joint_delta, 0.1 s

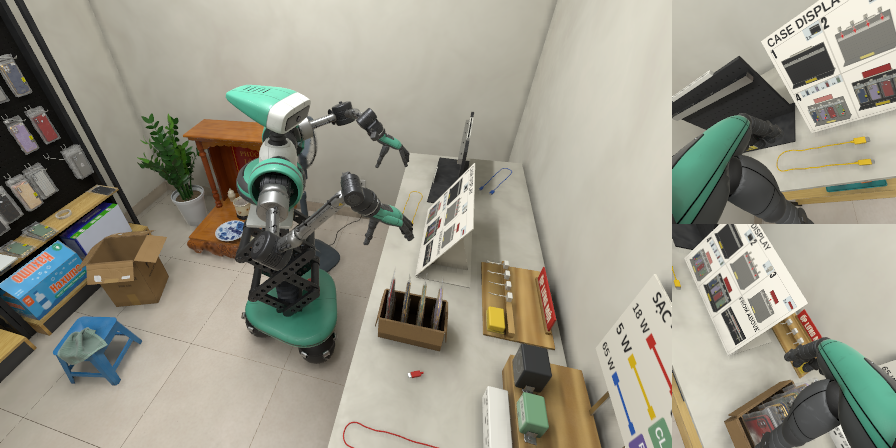R joints -4 81 56 95 93 -98 -13, 392 -517 1167, 0 0 -100, 97 24 0, 96, tips 15 -12 123, 21 106 124, 4 106 125, -13 107 122, -28 104 102. L joints 106 24 -75 103 65 -98 74, 497 -10 1109, 0 0 -100, -100 0 0, 96, tips 15 12 123, 21 -106 124, 4 -106 125, -13 -107 122, -28 -104 102. Torso joints 241. Base. Camera 247 -1254 1828, 0 77 -63, 100 -4 -5

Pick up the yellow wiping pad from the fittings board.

R500500499497500501498500 L500497499497500500500500 B494465531
